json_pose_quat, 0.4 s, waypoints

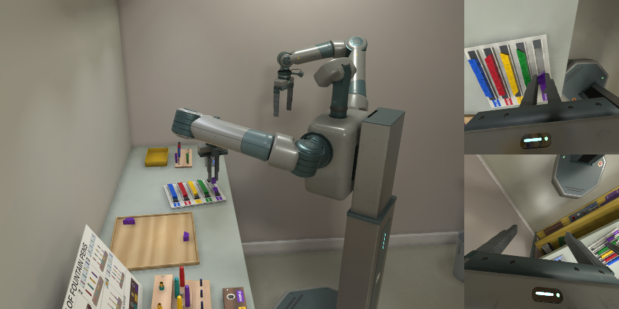R 469 -359 304, 0 0 -100, 0 100 0, 128. L 582 87 71, 0 0 -100, -62 -78 0, 19. Base. Camera -452 1459 886, 52 -77 -38, -83 -56 0
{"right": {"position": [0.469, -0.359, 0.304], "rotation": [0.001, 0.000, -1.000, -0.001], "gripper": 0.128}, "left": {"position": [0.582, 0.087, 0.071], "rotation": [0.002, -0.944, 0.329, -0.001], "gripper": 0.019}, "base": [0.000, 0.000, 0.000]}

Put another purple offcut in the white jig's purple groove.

{"right": {"position": [0.470, -0.359, 0.304]}, "left": {"position": [0.582, 0.087, 0.068], "rotation": [0.002, -0.945, 0.327, -0.001], "gripper": 0.000}}
